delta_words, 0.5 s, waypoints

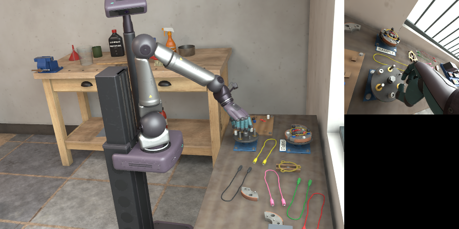R 224 755 1516, 0 100 0, 72 0 -69, 3, tips 18 34 105, 19 60 106, 6 44 74, -10 40 66, -22 39 59. Base. Camera 829, -4 39 92, 99 10 0

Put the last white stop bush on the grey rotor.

R right 113 up 9 away 161 ccw 37 open 5t500496501i499503502m500500501r500500501l500500500 B500500500
